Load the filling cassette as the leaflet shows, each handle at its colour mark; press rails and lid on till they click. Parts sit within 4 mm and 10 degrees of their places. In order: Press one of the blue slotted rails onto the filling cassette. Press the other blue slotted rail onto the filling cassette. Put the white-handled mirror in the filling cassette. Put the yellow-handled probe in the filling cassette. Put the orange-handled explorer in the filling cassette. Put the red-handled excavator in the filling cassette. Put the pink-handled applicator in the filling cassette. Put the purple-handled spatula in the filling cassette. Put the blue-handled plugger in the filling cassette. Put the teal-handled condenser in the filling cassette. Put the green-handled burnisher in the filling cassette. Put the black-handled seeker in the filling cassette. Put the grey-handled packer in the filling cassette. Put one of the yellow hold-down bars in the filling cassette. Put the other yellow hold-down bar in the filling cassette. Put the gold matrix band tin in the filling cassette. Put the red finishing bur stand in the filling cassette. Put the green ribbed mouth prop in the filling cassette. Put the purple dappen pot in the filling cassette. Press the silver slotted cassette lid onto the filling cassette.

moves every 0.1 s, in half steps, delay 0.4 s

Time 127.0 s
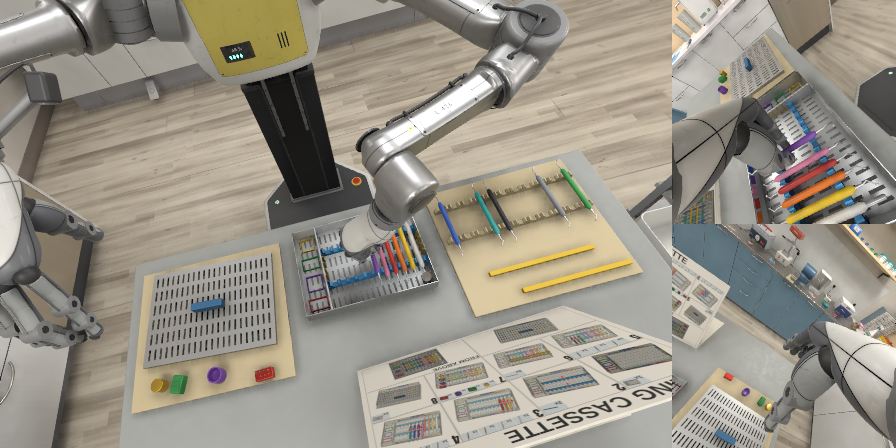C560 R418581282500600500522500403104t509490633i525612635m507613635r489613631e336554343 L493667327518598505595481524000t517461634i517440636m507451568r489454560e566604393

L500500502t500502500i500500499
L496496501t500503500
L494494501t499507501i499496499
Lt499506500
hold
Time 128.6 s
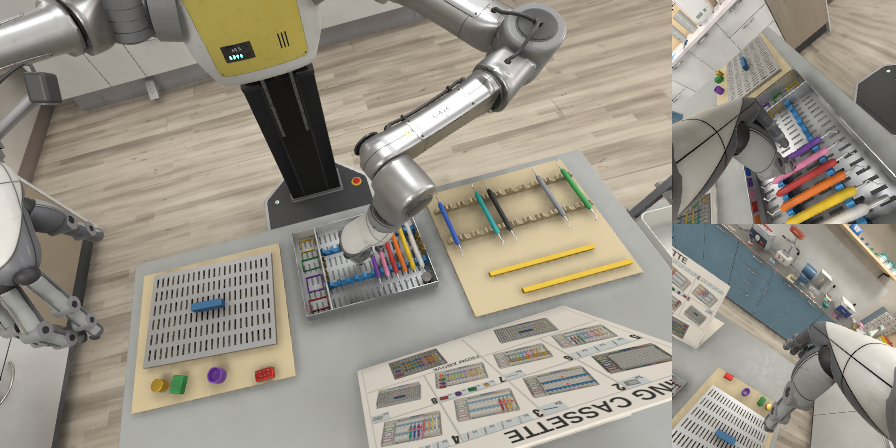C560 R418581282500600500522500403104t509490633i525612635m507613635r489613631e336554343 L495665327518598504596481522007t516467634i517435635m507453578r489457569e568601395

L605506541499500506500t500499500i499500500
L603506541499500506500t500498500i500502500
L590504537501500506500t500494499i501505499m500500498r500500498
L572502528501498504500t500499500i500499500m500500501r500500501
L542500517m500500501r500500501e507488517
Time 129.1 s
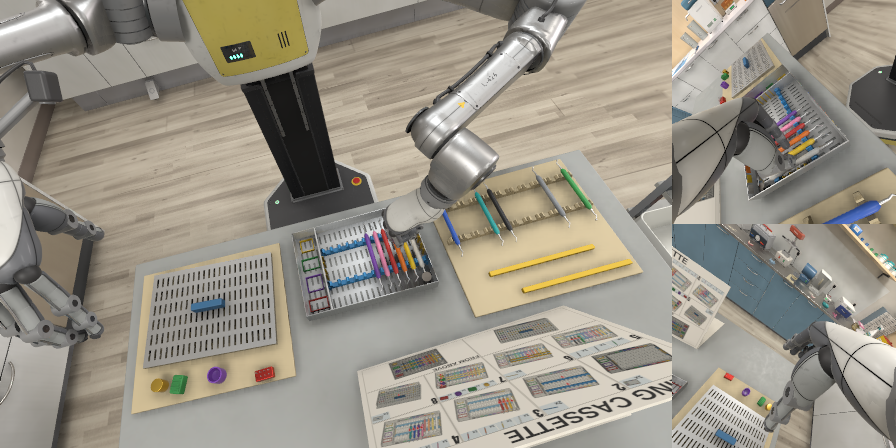C560 R418581283500600500522500403104t509490633i525612635m507613635r489613631e336554343 L519665336513599502596487523001t516462634i517438635m506453580r489457571e581596416

L516498507500500500500t499503501i499496501
hold
L496498501
hold
hold
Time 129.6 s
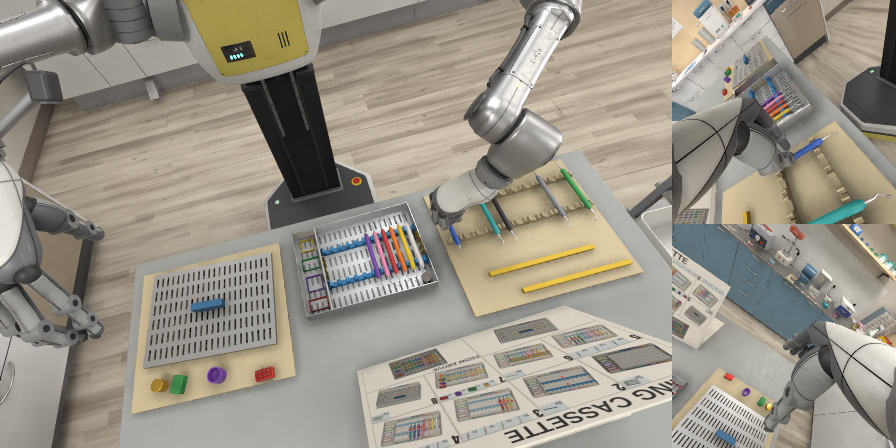C560 R418581283500600500522500403104t509490633i525612635m507613635r489613631e336554343 L537666343508600502597492524000t517461634i517437635m506453580r489457572e585593426

hold
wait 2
L496510503
L496522503
L498528500
L498526500t500497500i500501500
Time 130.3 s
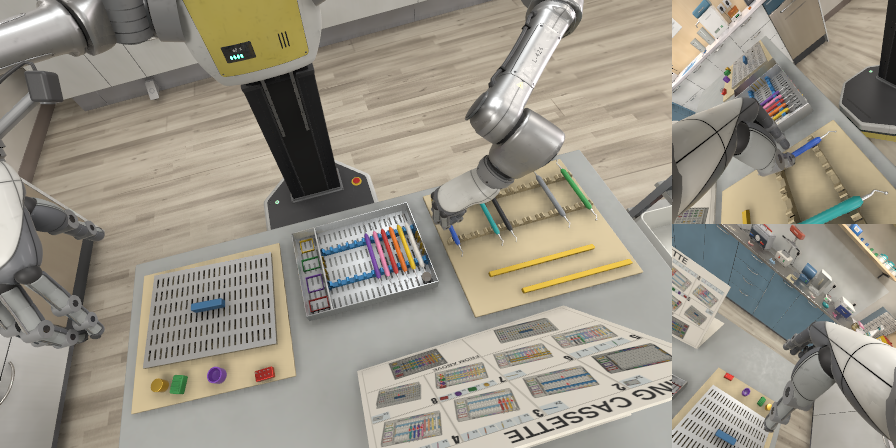C560 R418581283500600500522500403104t509490633i525612635m507613635r489613631e336554343 L537666343508600502597491523002t516462634i517437635m506453581r489457572e585593426

L498518502t501494500i501504500
hold
L498500502t500497499i500501500
Lt501493497i501505498m500500499r500500499
Lt501489496i501509496m500500496r500500497
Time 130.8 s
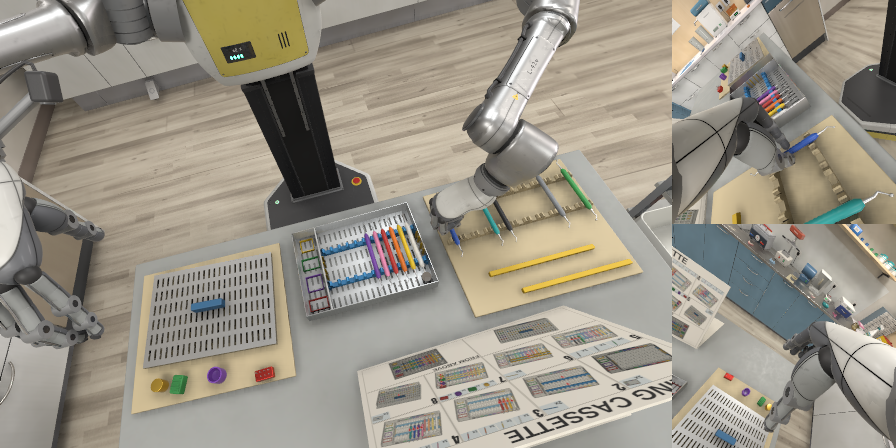C560 R418581282500600500522500403104t509490633i525612635m507613635r489613631e336554343 L537672343508600502597491523000t516462635i517438636m506453580r489457572e584596425

Lt501490497i501508497
Lt501490497m500500497r500500497
Lt501490497m500500497r500500497
Lt501490497m500500497r500500497
L498492502
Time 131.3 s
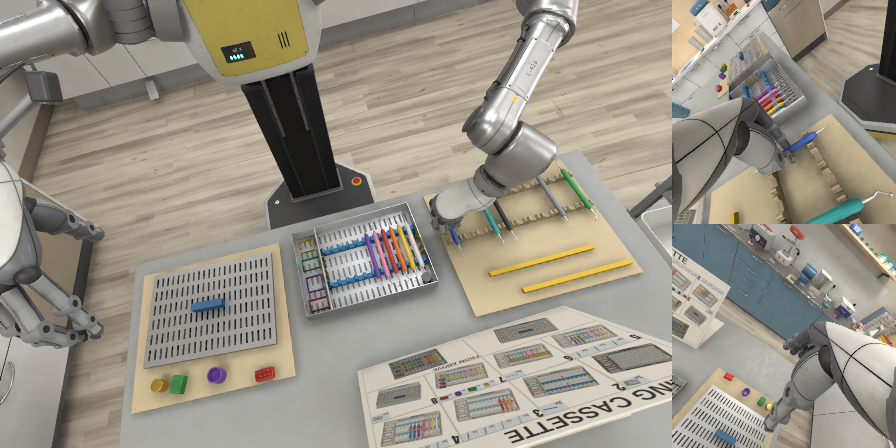C560 R418581282500600500522500403104t509490633i525612635m507613635r489613631e336554343 L537672343508600502597491523000t517460634i517439635m506453577r489457569e584596425

L498484502t501490497m500500497r500499497
L498474500
L496466501t501491497m500500497r500499497
L481462495t501491497m500500497r500499497
L461466488502500498500
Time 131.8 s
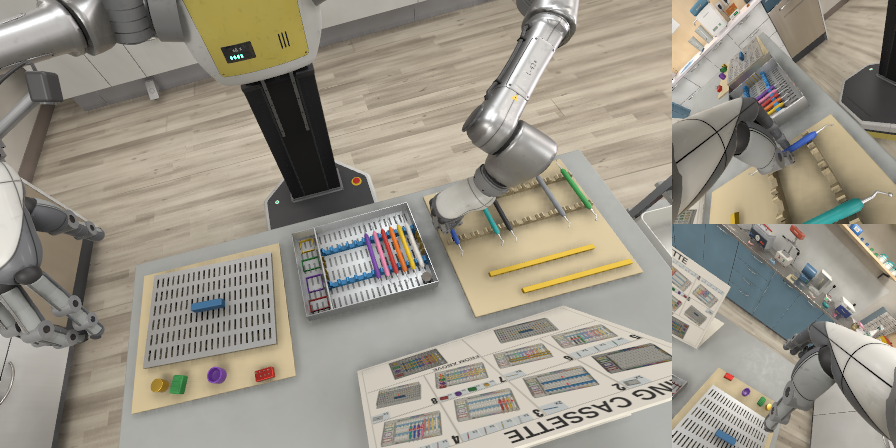C560 R418581282500600500522500403104t509490633i525612635m507613635r489613631e336554343 L537671343508600502597491524000t517460634i517438635m507452574r489456565e584596425

L435480477501500496500t500491497m500500497r500499498
L414494470501500494500
L405502468501498494500e467520427
L403502468501498494500
L403502468
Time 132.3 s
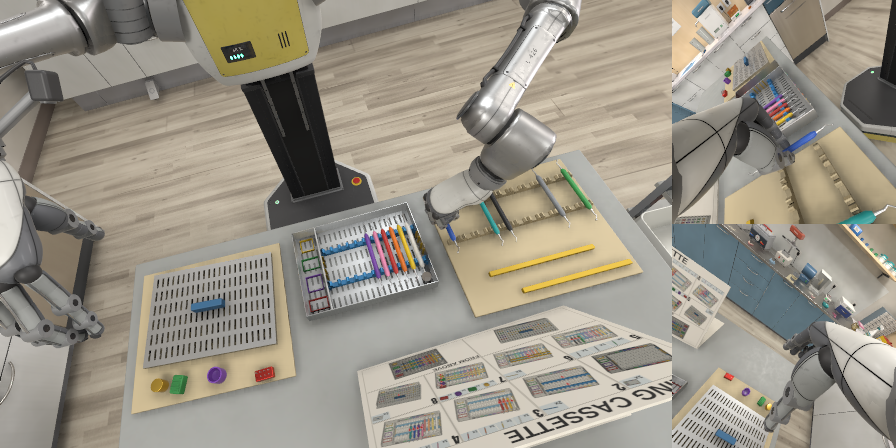C560 R418581283500600500522500403104t509490633i525612635m507613635r489613631e336554343 L529664341510599503597490523000t517460634i517438635m507452569r489455561e583594421

L405502470499500496500
L407502470499500494500
L410502471501500494500
L423500475499500496500
L444500481
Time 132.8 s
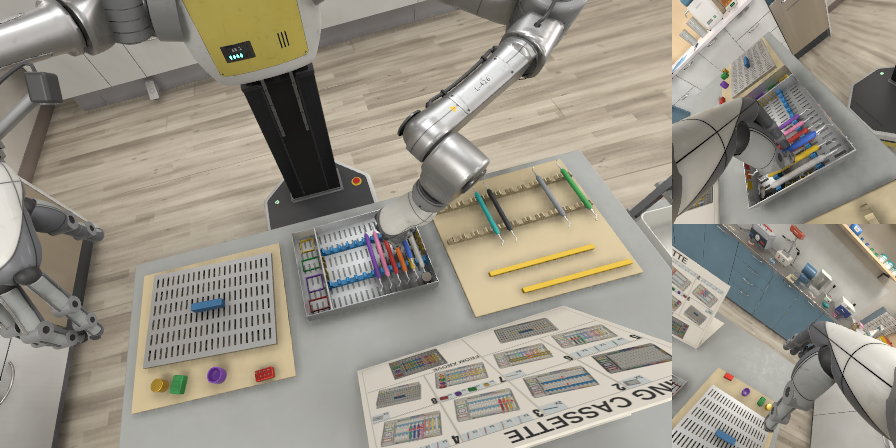C560 R418581282500600500522500403104t509490633i525612635m507613635r489613631e336554343 L505665332515599504596485524000t517460634i517438635m507452568r489454560e574600403

L470500491498500498500t500491498m500499499r500499500
hold
hold
hold
Lt500491497i501509497
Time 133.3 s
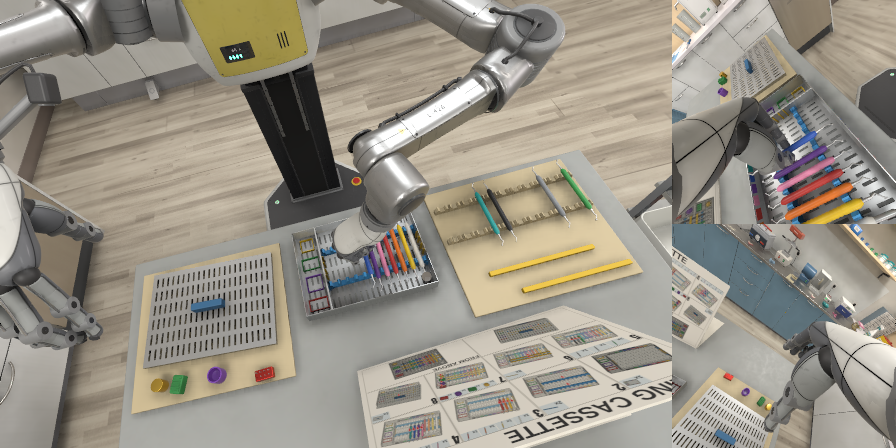C560 R418581282500600500522500403104t509490633i525612635m507613635r489613631e336554343 L488665325519598505595481524000t517460634i517438635m507452568r489454560e563603390

hold
hold
L502498502t500491497i501508497
Lt500491497
Lt500491497
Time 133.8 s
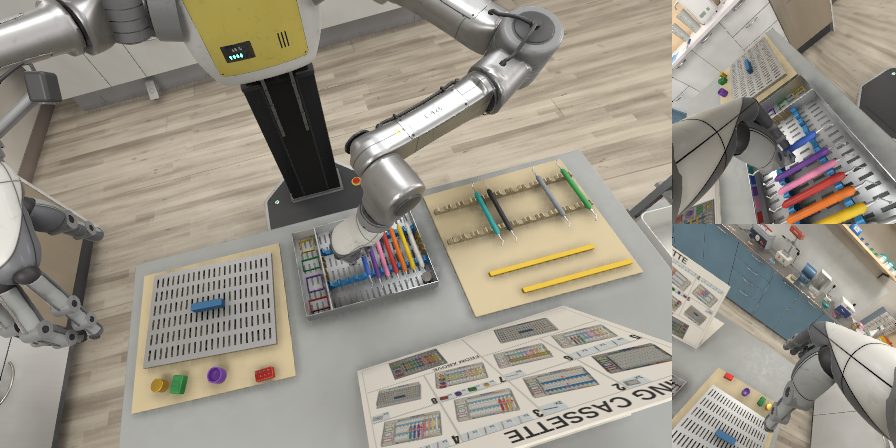C560 R418581282500600500522500403104t509490633i525612635m507613635r489613631e336554343 L488665325519598504595481524000t517460635i517438635m507451567r489453560e563603390

Lt500492497
Lt500492497
L501506504t500492497
L501520504500502500500t500492498
L501530504t500496499i501504499
L500530502500502500500t500499500i500499500
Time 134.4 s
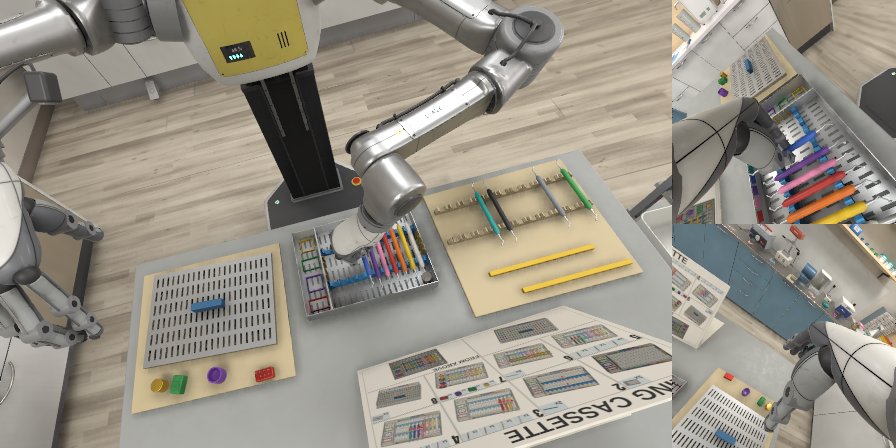C560 R418581282500600500522500403104t509490633i525612635m507613635r489613631e336554343 L488665325519598504595481524000t517460634i517438635m507451567r489453560e564603390

L500520502t500501500
hold
L498500502t500502500i500500499
L496496501i500499500
L494494501t499504500i499498500
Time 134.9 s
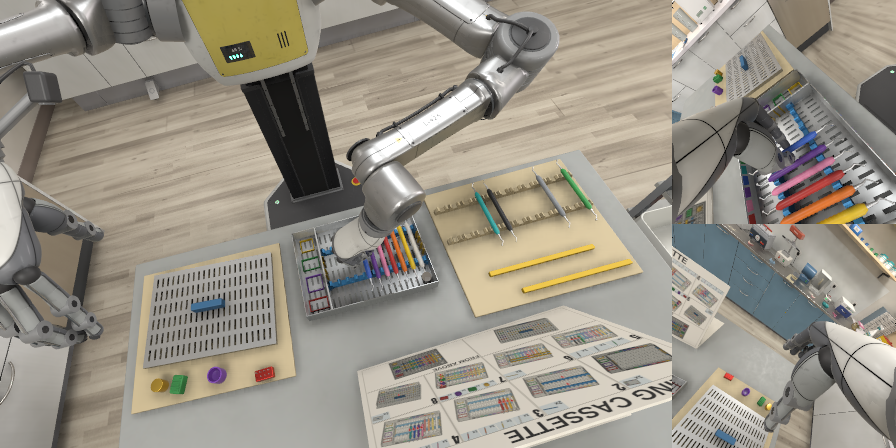C560 R418581282500600500522500403104t509490633i525612635m507613635r489613631e336554343 L489671325519598505595481523001t517460634i517437635m507451567r489453560e563607391

hold
Lt500501500i499500500
Lt500501500i500499500m500500502r500502504
Lt500501500m500503505r500503507
L500488502m500501505r500503507e499488494
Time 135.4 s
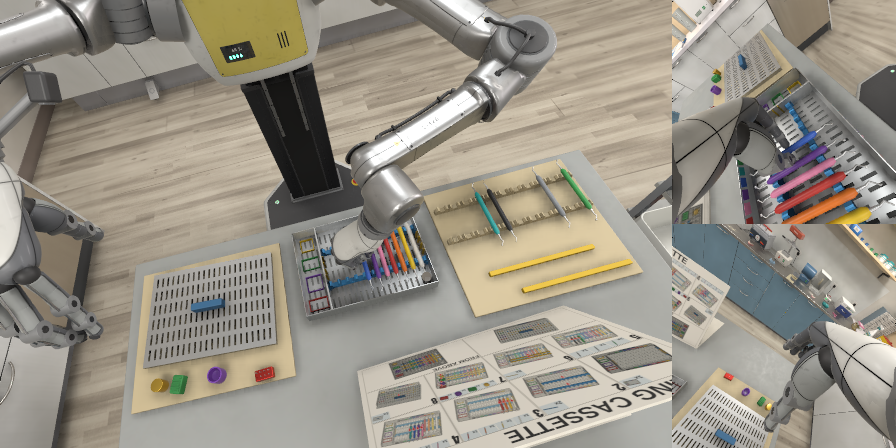C560 R418581282500600500522500403104t509490633i525612635m507613635r489613631e336554343 L488671325519598504595481523005t516463634i517435635m507451567r489453560e562607390

L500470502m500501508r500501506
L513458506t500497500i500503500m500500509r500500505
L537462516500500502500t500496499i500503499m500500506r500500503
L567474525t501492498i501507498m500499500r500500499
L593490532499500504500t500499500i500501500m500500501r500500501
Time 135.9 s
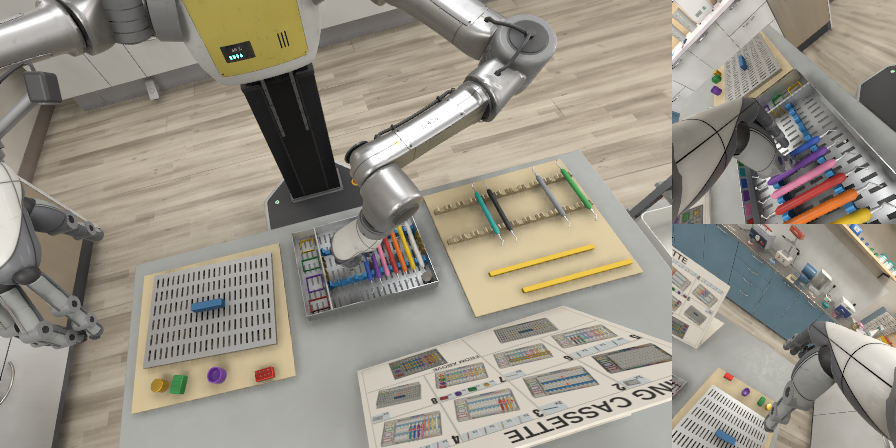C560 R418581282500600500522500403104t509490633i525612635m507613635r489613631e336554343 L488670325519598504595481523006t516465634i517433635m507453572r489457567e563604390

L606500536499500506500t500499500i500501500m500500501r500500501
L610502538t500497499i501503499m500500499r500499498
L610502538501500504500t500503501i500497501m500500501r499500500
L610502536501500504500t500499500i500501500m500500501r499500500
L608504538501500504500t500495499i500504499m500500497r500500498e529478562
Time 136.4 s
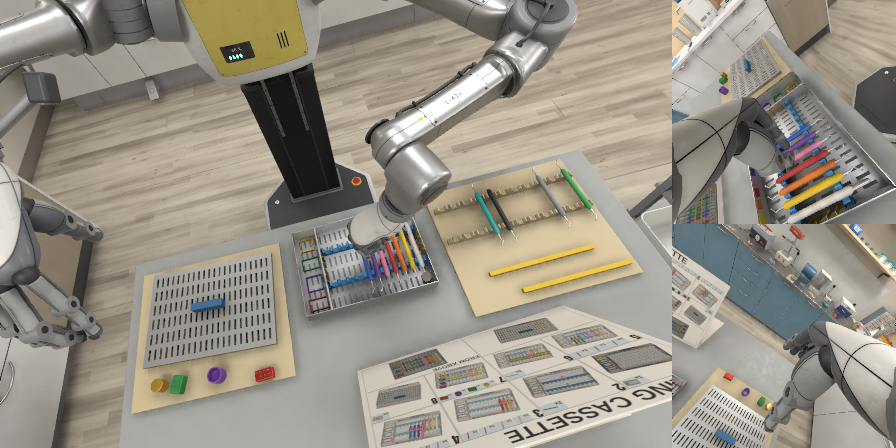C560 R418581283500600500522500403104t509490633i525612635m507613635r489613631e335554343 L506664331516599503596484523000t517460634i517437635m507453579r489457571e574599403

L608504538501498504500t499501500i499498500m500500501r501500501e524476557
L608502538501498504500t499504501i499497501e522476557
L608502536501500504500m500500502
L599502533500500502500
L580500527500500502500
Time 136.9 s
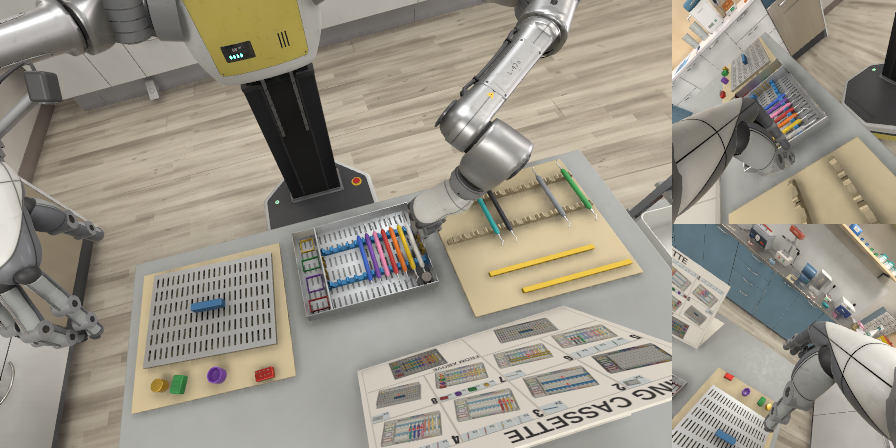C560 R418581282500600500522500403104t509490633i525612635m507613635r489613631e335554343 L531665340512599503597488523000t517457633i518441634m507453578r489456569e584593422

L552500519500500502500
L522498510
hold
L498498500
hold
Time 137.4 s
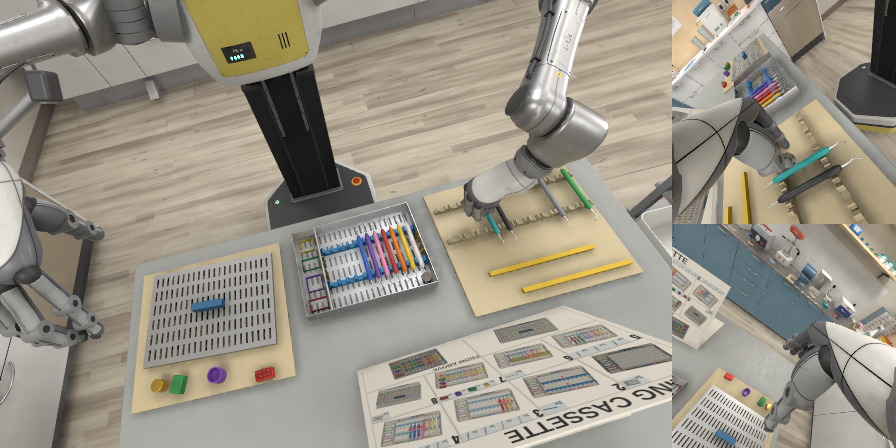C560 R418581283500600500522500403104t509490633i525612635m507613635r489613631e336554343 L556666348508600502597491524002t516462634i517436635m507453580r490456571e587589433

hold
hold
L496498503
hold
hold
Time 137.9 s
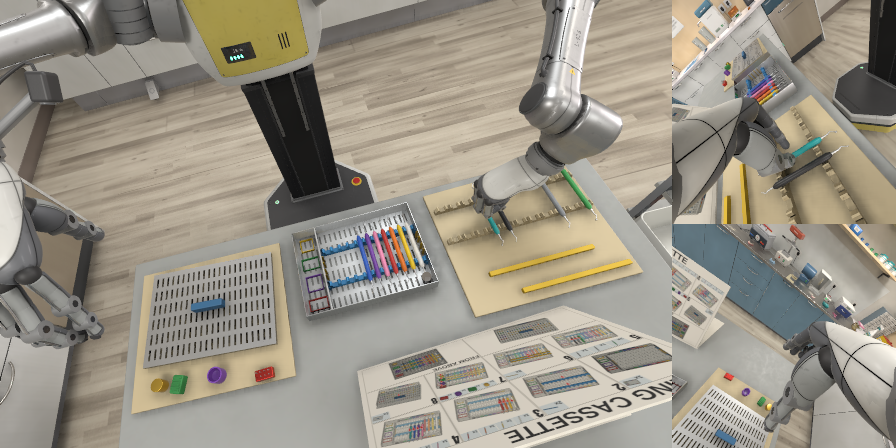C560 R418581283500600500522500403104t509490633i525612635m507613635r489613631e336554343 L558666348508600502597491523002t516463634i517436635m507453580r490456571e587589434

hold
L498508500
L498520500
L498528500
L498528502t500498500i500501500
L498518502t501495500i501504500
L496506503
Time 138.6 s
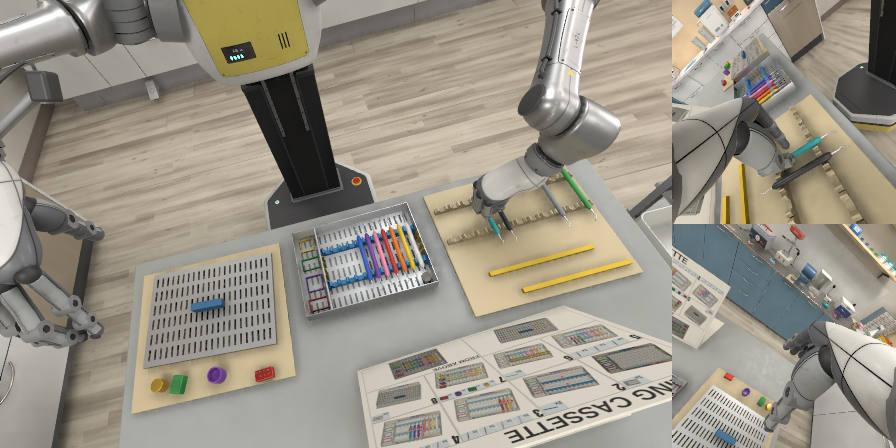C560 R418581283500600500522500403104t509490633i525612635m507613635r489613631e336554343 L558668348508600502597491523002t516463634i517436635m507453580r490456571e587591433

Lt500499500i500501500
Lt500494498i500504498m500500499r500500499
Lt501490497i501508497m500500496r500500497
Lt501491497
Lt501490497m500500497r500500497
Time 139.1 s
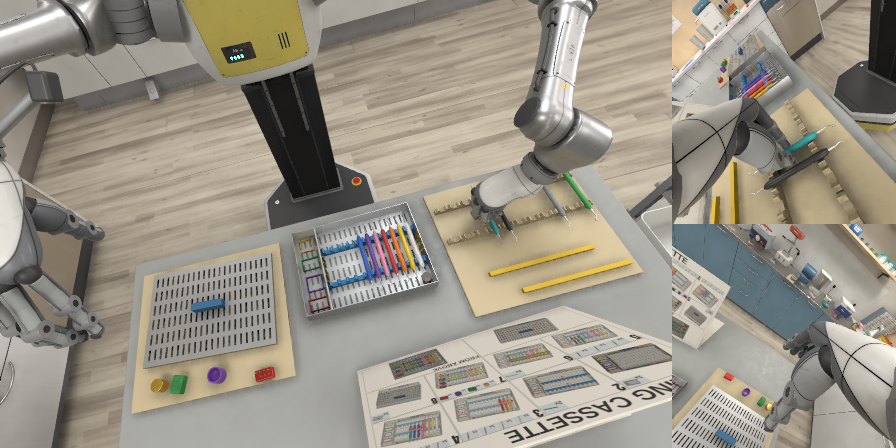C560 R418581283500600500522500403104t509490633i525612635m507613635r489613631e336554343 L558672348508600502597491524000t517461635i517438636m507453580r490456571e586593433

Lt501490497m500500497r500500497
Lt501491497m500500497r500500497
L498492502t501491497m500500497r500500497
L498486502t501491497m500500497r500500497
L498472500
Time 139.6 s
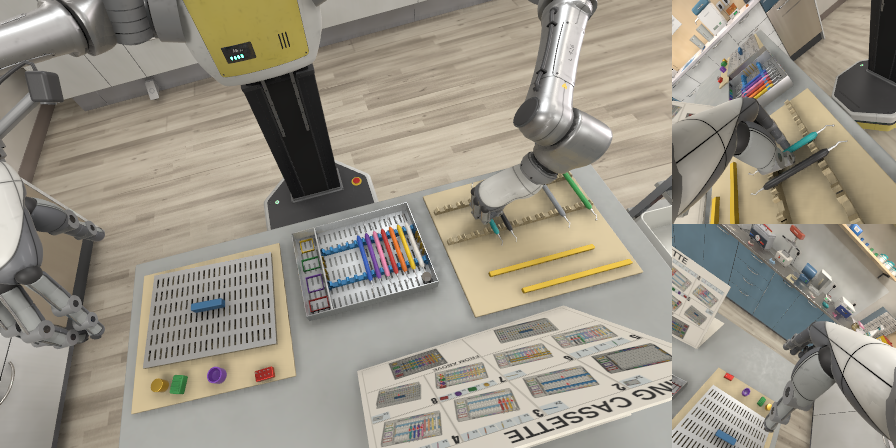C560 R418581283500600500522500403104t509490633i525612635m507613635r489613631e336554343 L558672348508600502597491523000t517461635i517439635m507453575r490456567e586593433

L494464501t501491497m500500497r500499497
L479462496500500498500e498484490
L457466489t501491497m500499497e497486482
L427478478502500498500t500491498r499499499
L408494472501500496500
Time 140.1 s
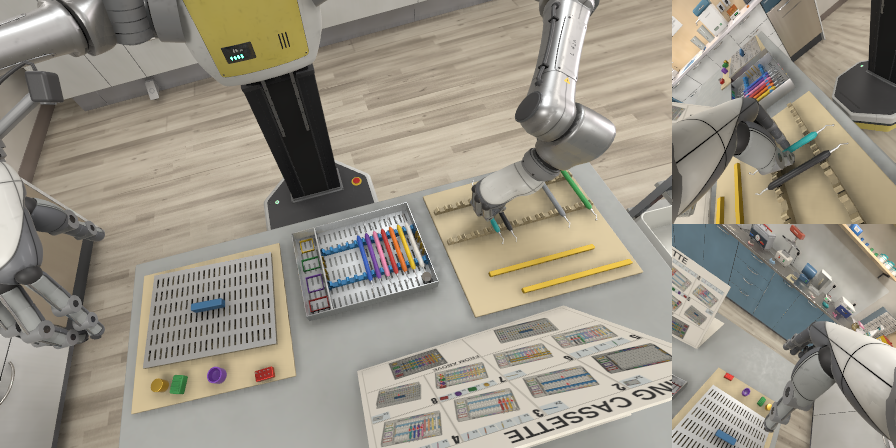C560 R418581282500600500522500403104t509490633i525612635m507613635r489613631e336554343 L557668348508600502597491523000t517460634i517438635m507452571r490456563e587591433

L397500469
L395500470499500496500t500491497i501508497r500499499
L397500471499498496500
L397500469499498496500e469524430
L397502469500500498500e465522427
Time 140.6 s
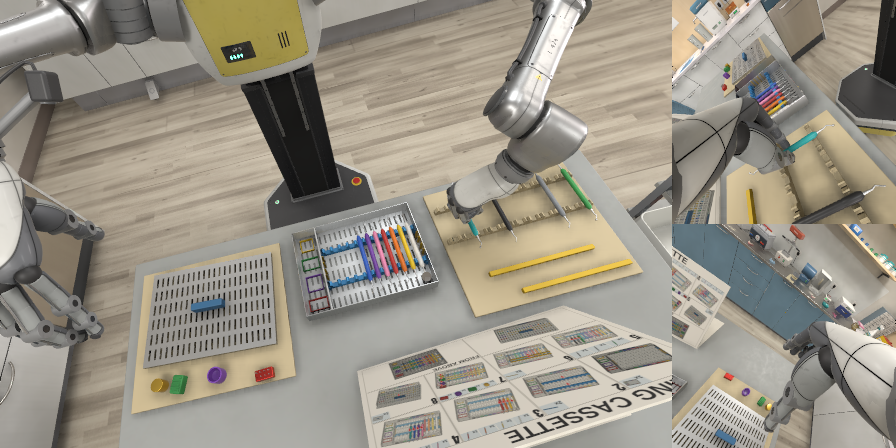C560 R418581282500600500522500403104t509490633i525612635m507613635r489613631e336554343 L539664342511599503597488523000t517460635i517438635m507451568r489455561e584591425

L397502469499500496500
L397502469499500496500
L397500469499500496500
L397500471
L402500473499500496500
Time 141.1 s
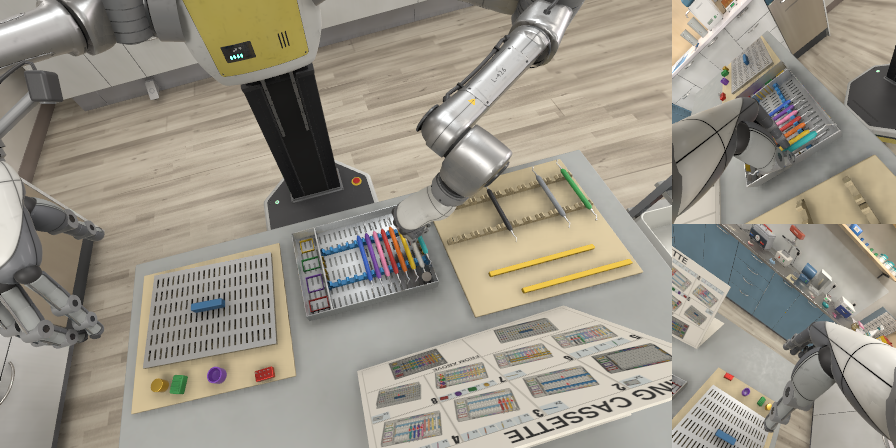C560 R418581282500600500522500403104t509490633i525612635m507613635r489613631e336554343 L513665334515599504596485524000t517460634i517438635m507451568r489454560e577597408

L417502478
L436500483
L466498492
hold
hold
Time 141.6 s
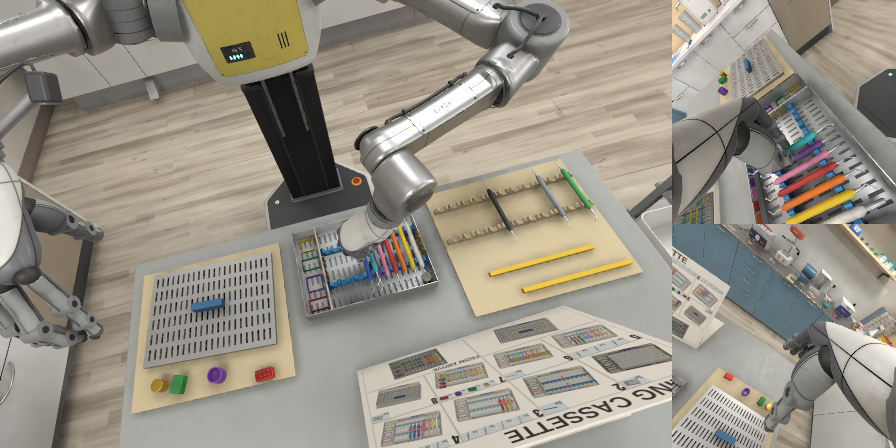C560 R418581282500600500522500403104t509490633i525612635m507613635r489613631e336554343 L488665326518598505595481524000t517460634i517438635m507451568r489454560e563603390

Lt500492497
hold
Lt500492497
L500500502t500492498
L502500502t500492498
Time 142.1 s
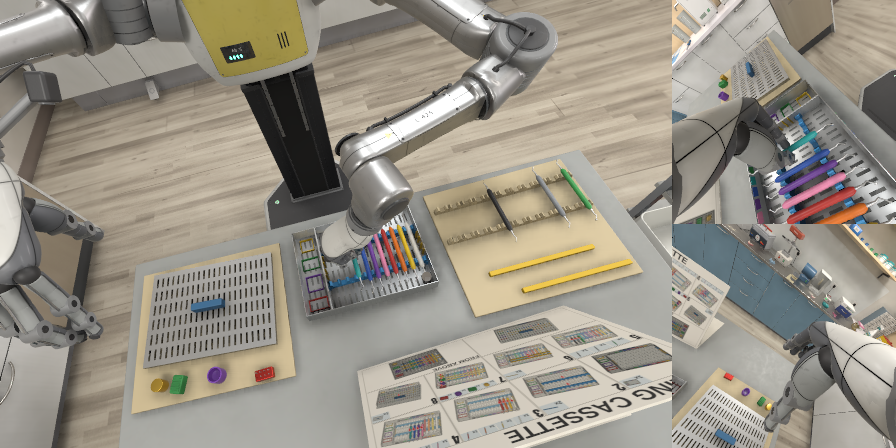C560 R418581283500600500522500403104t509490633i525612635m507613635r489613631e336554343 L484665324518598504595481524000t517460634i517438635m507451568r489454560e561604387

Lt500492498
Lt500491498
Lt500491498
Lt500491497
L500506502500500498500t500491497
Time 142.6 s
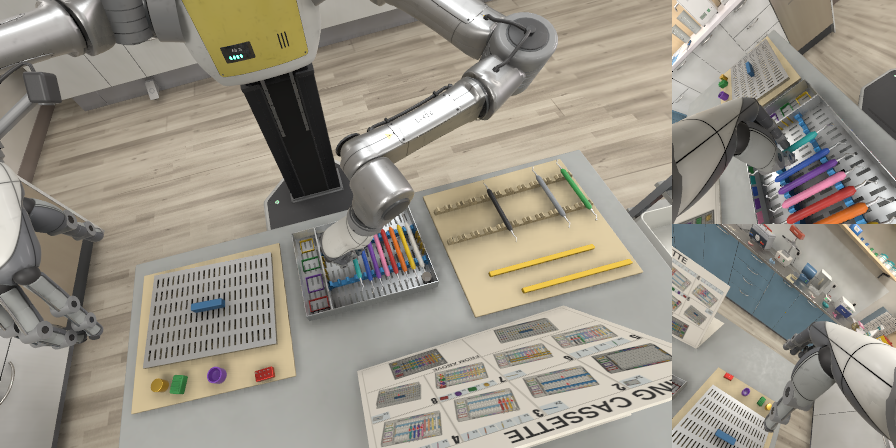C560 R418581282500600500522500403104t509490633i525612635m507613635r489613631e336554343 L484665324518598504595481524000t517460634i517438635m507451568r489454560e561604388

L500520502500502498500t500491497
L501530504t500496499i501504499
L501528504t500500501i500501500
L500520502t500501500i500499500
hold
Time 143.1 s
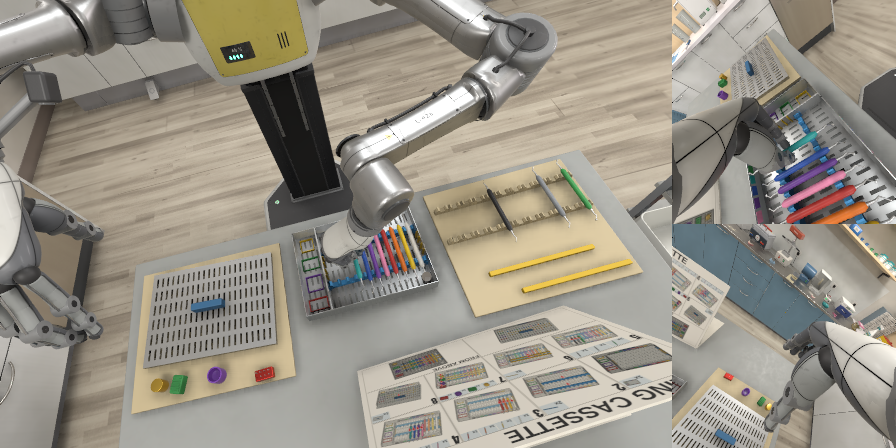C560 R418581282500600500522500403104t509490633i525612635m507613635r489613631e336554343 L484667324519598504595481523000t517460634i517438635m507451568r489454560e560605387

L498502502t500502500i500499500
L496498501
L496496501t499505500i499497500
Lt499505500
Li500499500
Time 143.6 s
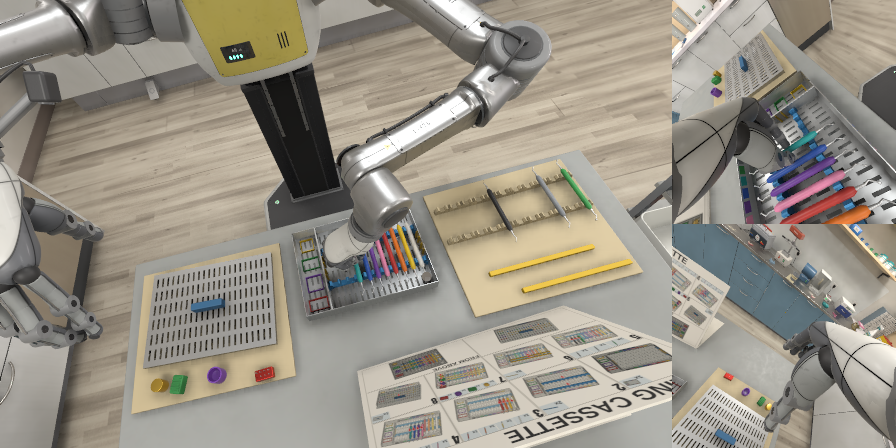C560 R418581283500600500522500403104t509490633i525612635m507613635r489613631e336554343 L484672324519598504595480523001t517461635i517436635m507451568r489454560e560607388

Li500501500
Lt500502500
L500496502
L500482502e499486494
L501464504t500499500i500501500m500501509r500502508e503478495
